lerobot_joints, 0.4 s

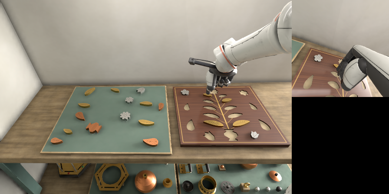R joints -10 13 113 -35 23 39, 663 96 74, 2 4 -100, 99 -15 1, 0, tips 30 63 114, 24 68 177, 9 62 106, -14 57 94, -32 55 85. Torso joints 377. Base. Camera -35 213 605, 74 19 -65, 22 -97 -4
{"j1.pos": -10.3, "j2.pos": 12.7, "j3.pos": 113.5, "j4.pos": -35.1, "j5.pos": 22.6, "j6.pos": 39.0, "grip.pos": 0, "thumb_x.pos": 30.4, "thumb_y.pos": 63.4, "thumb_z.pos": 114.4, "index_x.pos": 24.5, "index_y.pos": 67.9, "index_z.pos": 176.7, "middle_x.pos": 8.9, "middle_y.pos": 61.7, "middle_z.pos": 105.8, "ring_x.pos": -14.0, "ring_y.pos": 57.0, "ring_z.pos": 94.4, "little_x.pos": -31.7, "little_y.pos": 54.7, "little_z.pos": 85.2, "t1.pos": 377.1, "forward.pos": 0.0, "left.pos": 0.0, "turn_left.pos": 0.0}

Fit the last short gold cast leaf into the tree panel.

{"j1.pos": -20.5, "j2.pos": 18.2, "j3.pos": 105.1, "j4.pos": -46.8, "j5.pos": 31.7, "j6.pos": 64.0, "grip.pos": 0, "thumb_x.pos": 29.4, "thumb_y.pos": 62.3, "thumb_z.pos": 113.7, "index_x.pos": 24.5, "index_y.pos": 67.2, "index_z.pos": 177.0, "middle_x.pos": 8.9, "middle_y.pos": 61.7, "middle_z.pos": 105.7, "ring_x.pos": -14.0, "ring_y.pos": 56.9, "ring_z.pos": 94.0, "little_x.pos": -31.5, "little_y.pos": 54.7, "little_z.pos": 84.8, "t1.pos": 377.0, "forward.pos": -0.1, "left.pos": 0.1, "turn_left.pos": 0.0}
